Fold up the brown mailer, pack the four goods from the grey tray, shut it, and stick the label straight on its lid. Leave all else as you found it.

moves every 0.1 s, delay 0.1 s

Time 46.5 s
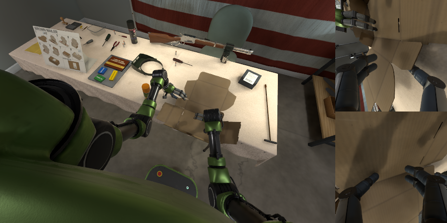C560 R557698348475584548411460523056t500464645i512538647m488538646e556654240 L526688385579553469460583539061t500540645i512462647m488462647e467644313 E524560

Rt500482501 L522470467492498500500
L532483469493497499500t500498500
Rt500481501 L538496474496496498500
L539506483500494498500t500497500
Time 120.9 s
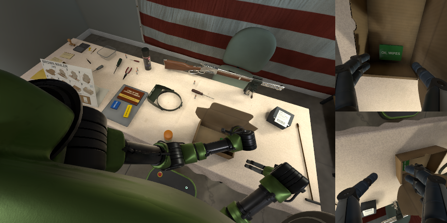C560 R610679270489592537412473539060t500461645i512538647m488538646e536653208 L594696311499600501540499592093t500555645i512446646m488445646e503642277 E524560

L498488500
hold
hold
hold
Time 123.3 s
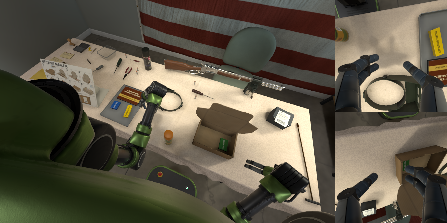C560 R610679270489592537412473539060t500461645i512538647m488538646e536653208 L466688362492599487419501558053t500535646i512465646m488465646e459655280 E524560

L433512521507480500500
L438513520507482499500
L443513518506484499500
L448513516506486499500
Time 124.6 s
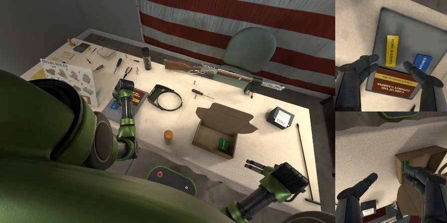C560 R610679270489592537412473539060t500461645i512538647m488538646e537653208 L424698377500600500402500521053t500535646i512465646m488465646e452654288 E524560

hold
L501499499
hold
hold
L501499498
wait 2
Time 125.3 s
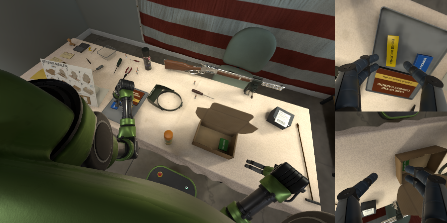C560 R610679270489592537412473539060t500461645i512538647m488538646e537653208 L424698376500600500402500521053t500535646i512465646m488465646e452654288 E524560

hold
L499519499
L498538498
L498547497500499499500
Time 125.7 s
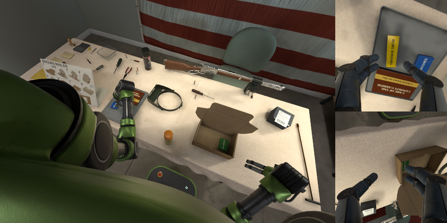C560 R610679270489592537412473539060t500461645i512538647m488538646e537653208 L424701376500600500402500521053t500535646i512465646m488465646e452654288 E524560

L499542497
L499530498
L500520499
hold
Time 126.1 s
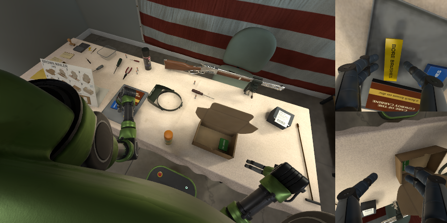C560 R610679270489592537412473539060t500461645i512538647m488538646e537653208 L424715376501600500402501520053t500535646i512465646m488465646e452654287 E524560

L500503500501500501500
hold
L500500499
hold
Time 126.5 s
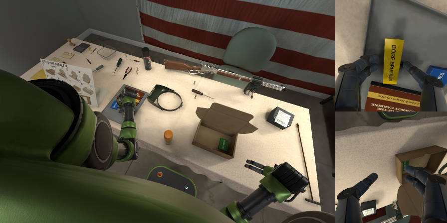C560 R610679270489592537412473539060t500461645i512538647m488538646e537653208 L424717376500600500402500520053t500535646i512465646m488465646e452654287 E524560

hold
Lt500492500i500508500m500508500
L500500499t500488500i500512500m500512500
Lt500488500i500512500m500512500
Lt500489500i500512500m500512500
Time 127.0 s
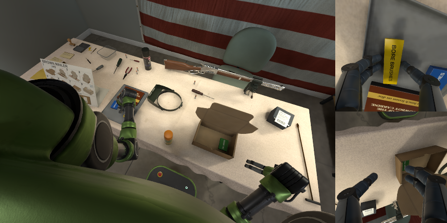C560 R610679270489592537412473539060t500461645i512538647m488538646e537653208 L424717376500600500402500520037t500527646i512473646m488473647e452654287 E524560

Lt500494498i500504499m500504499
Lt500484493i500511496m500511496
Lt500474488i500518493m500518493
Lt500474488i500520492m500520492
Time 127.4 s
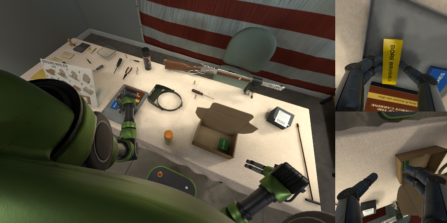C560 R610679270489592537412473539060t500461645i512538647m488538646e537653208 L424717376500600500402500520029t500523645i512476646m488476646e452654287 E524560

Lt500475489i500522492m500522492
hold
Lt500476490
L499496500
L497486500501499501500
L497474500501498502500
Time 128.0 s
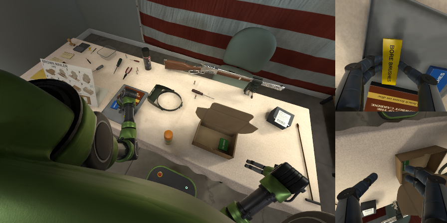C560 R610679270489592537412473539060t500461645i512538647m488538646e537653208 L424716376500600500402500520028t500522644i512476646m488477646e452654287 E524560

L506466496
L521462493501500502500
L541462487500502501500
L558463482500504499500
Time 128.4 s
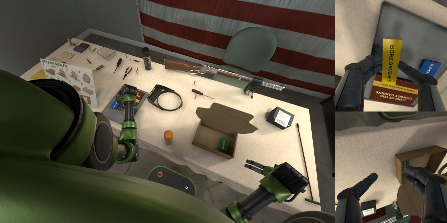C560 R610679270489592537412473539060t500461645i512538647m488538646e537653207 L427705375497600502402497519028t500522644i512476646m488477646e453654285 E524560

L573464477500506497500
L583467473500509496500
L590470470500511495500
L594475468500513494500
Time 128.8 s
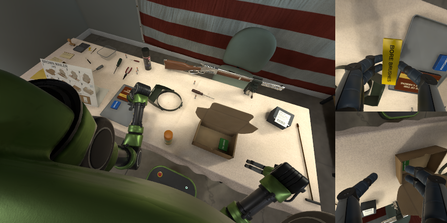C560 R610679270489592537412473539060t500461645i512538647m488538646e537653208 L452693367500600503404499527028t500522644i512476646m488477646e456656279 E524560

L597478466500514492500
L598482464500515492500
L599485463500516491500
L598489462500516491500
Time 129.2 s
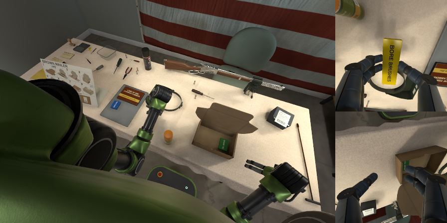C560 R610679270489592537412473539060t500461645i512538647m488538646e537653208 L485686356507600503409505542028t500522644i512476646m488477646e458656274 E524560

L598493461501515491500
L597496461501514491500
L597500461501512492500
L595504461500511492500
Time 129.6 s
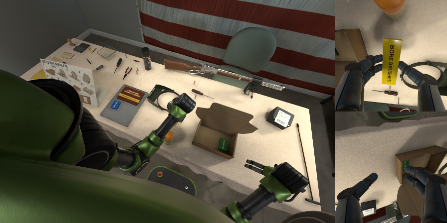C560 R610679270489592537412473539060t500461645i512538647m488538646e537653208 L519683343517599503419512558028t500522644i512476646m488477646e463655276 E524560

L592508462500508494500
L587511463499505495500
L581514465499501497500
L575517468498498498500
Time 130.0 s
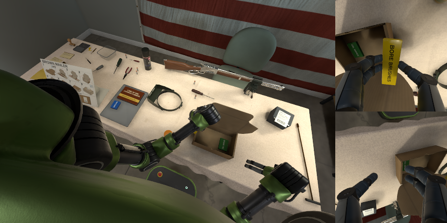C560 R610679270489592537412473539060t500461645i512538647m488538646e536653208 L550686330522597501425516564028t500522644i512476646m488477646e476653279 E524560

L567521471498494501500
L559524475498492503500
L547527479498490506500
L536530484498488508500t500477491
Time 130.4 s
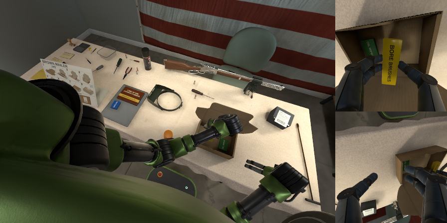C560 R610679270489592537412473539060t500461645i512538647m488538646e536653208 L573694321520598501421516559028t500522644i512476646m488477646e492647281 E524560

L521533489498487510500
L509535493498486511500
L498536498499488511500
L493536502499491509500
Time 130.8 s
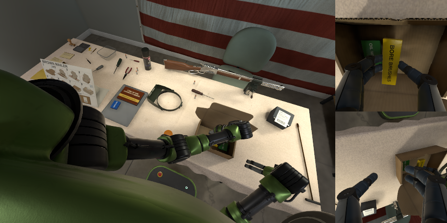C560 R610679270489592537412473539060t500461645i512538647m488538646e536653208 L580706317507600501411506545028t500522644i512476646m488477646e508637283 E524560

L492531503500495506500
L493523503
L497512501500500501500
L499504500
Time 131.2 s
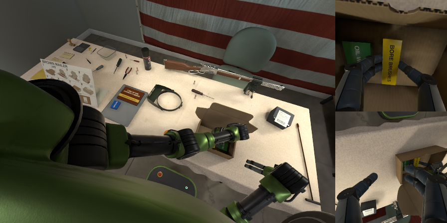C560 R610679270489592537412473539060t500461645i512538647m488538646e536653208 L578716318500600501408500540028t500522644i512476646m488477646e516630286 E524560

L501499499
hold
hold
hold
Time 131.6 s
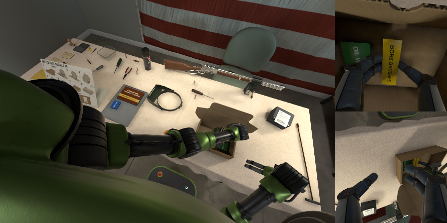C560 R610679270489592537412473539060t500461645i512538647m488538646e536653208 L578717318500600501408500540028t500522644i512476646m488477646e518628287 E524560

hold
hold
L498499500
L497499500
Li500523491m500523491
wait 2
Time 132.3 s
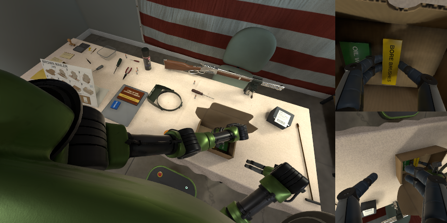C560 R610679270489592537412473539060t500461645i512538647m488538646e536653208 L578717318500600501408500540028t500522644i512476646m488477646e517629287 E524560

hold
L499502500500500499500t500488497i500512497m500511497
L498503500500500498500t500499500i500500501m500500501
L498500499t500501500i500498500m500498500
L499494499500501498500t500502500i500497500m500497500
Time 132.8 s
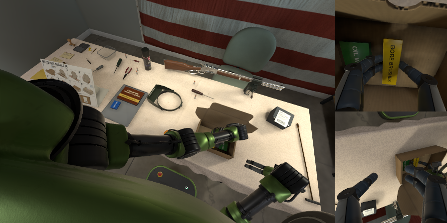C560 R610679270489592537412473539060t500461645i512538647m488538646e536653208 L578717318501600500408501540031t500524645i512476646m488476647e517629287 E524560

L501481498500503499500t500503499i500496499m500497499
L503467498500504498500t500506500i500494500m500494500
L500459499500506496500t500506500i500495500m500495500
L493458502499508494500t500505501
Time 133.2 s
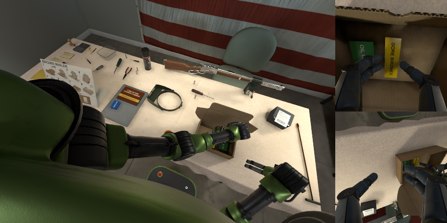C560 R610679270489592537412473539060t500461645i512538647m488538646e536653208 L579710318503600500410503543040t500528645i512471646m488471646e513633285 E524560

L481464510499511491500
L470470517499514488500
L455475523500514489500t500501500
L444475526500512492500
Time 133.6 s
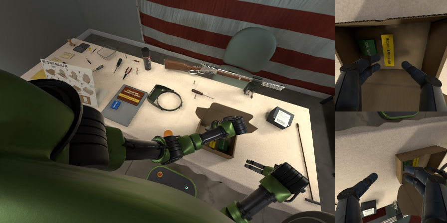C560 R610679270488592537412473539060t500461645i512538647m488538646e536653208 L573698322514599498417513555046t500532645i512469646m488469646e501642284 E524560

L433476528500509495500
L426477530500506498500
L419480532
L414482534500500502500
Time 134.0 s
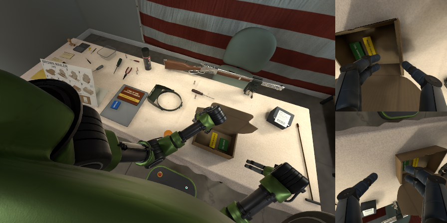C560 R610679270489592537412473539060t500461645i512538647m488538646e536653208 L551690331520598496424518563046t500532645i512469646m488469646e482651282 E524560

L410485535500497504500
L407487536499494505500
L404490536499491505500
L402492537499489506500
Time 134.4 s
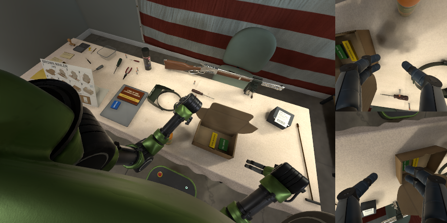C560 R610679270489592537412473539060t500461645i512538647m488538646e536653208 L521685344517598496422516560046t500532645i512469646m488469646e468655279 E524560

L402495536499488506500
L402497536500487507500
L403500536500487507500
L404502535500487507500
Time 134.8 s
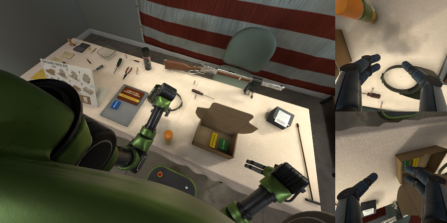C560 R610679270489592537412473539060t500461645i512538647m488538646e536653208 L487683357512599496413512548046t500532645i512469646m488469646e460655278 E524560

L407505535501489506500
L409507533501490506500
L412509532501492506500
L415510531501493506500
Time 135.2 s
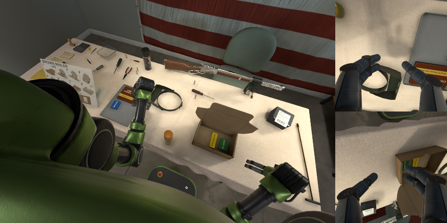C560 R610679270489592537412473539060t500461645i512538647m488538646e537653208 L456685369506600497407507536046t500532645i512469646m488469646e457655282 E524560

L420511529501495505500
L424512527501496504500
L430513525502498503500
L435514524502499503500
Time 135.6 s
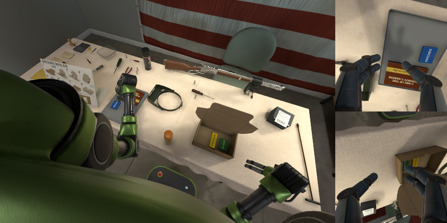C560 R610679270489592537412473539060t500461645i512538647m488538646e537653208 L429689379502600498405503531046t500532645i512469646m488469646e453653290 E524560

L441514522
L446514520
L452514518502501501500
L457513515
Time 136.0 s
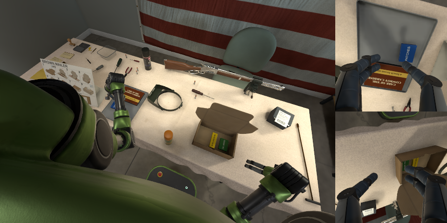C560 R610679270489592537412473539060t500461645i512538647m488538646e537653207 L409694387500600499405501530046t500532645i512469646m488469646e447651298 E524560

L468509511
L480506506501501501500
L491502503
hold
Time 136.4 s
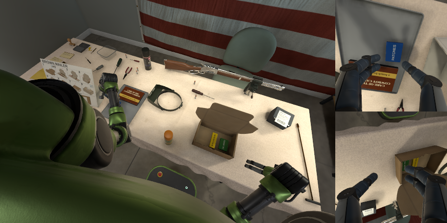C560 R610679270489592537412473539060t500461645i512538647m488538646e537653207 L399698391500600500405500532046t500532645i512469646m488469646e443648303 E524560

L499499499501500500500
hold
hold
hold
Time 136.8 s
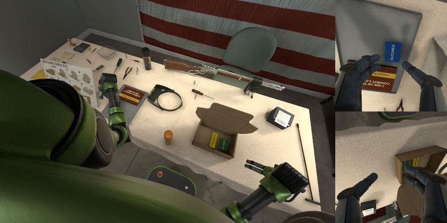C560 R610679270489592537412473539060t500461645i512538647m488538646e537653207 L398698391500600500405500532046t500532645i512469646m488469646e442648303 E524560

hold
hold
L502499499
hold
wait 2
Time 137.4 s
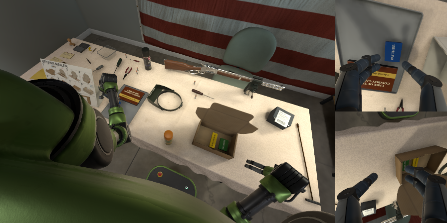C560 R610679270489592537412473539060t500461645i512538647m488538646e537653207 L398698391500600501405500532046t500532645i512469646m488469646e443648303 E524560

L500511499t500505500i500495500m500495500
L499523499t500513500i500487500m500487500
L499530499m500487500
L499530499500500500500
L499527499i500496500
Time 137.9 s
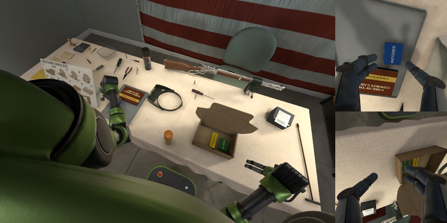C560 R610679270489592537412473539060t500461645i512538647m488538646e537653207 L398704391500600500405500532066t500542645i512459646m488459647e442648303 E524560

L499525498
L500521498
L500517499
L501511499
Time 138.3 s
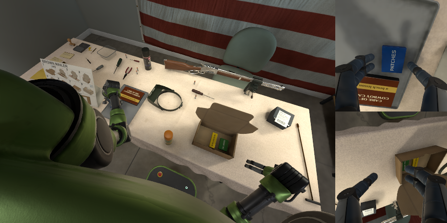C560 R610679270489592537412473539060t500461645i512538647m488538646e537653207 L398713391500600500405500532072t500545645i512456646m488456646e442648304 E524560

L500506500
hold
hold
hold
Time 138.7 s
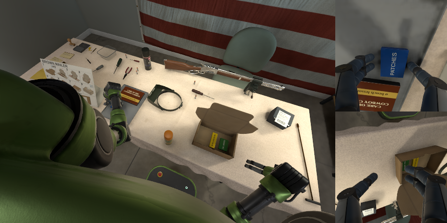C560 R610679270489592537412473539060t500461645i512538647m488538646e537653207 L398717391500600500405500532072t500545645i512456646m488456646e442648304 E524560

L501499499t500496500i500504500m500505500
L501500499t500488500i500512500m500512500
Lt500488500i500512500m500512500
Lt500488500i500512500m500512500
L500499499t500497500i500503500m500503500
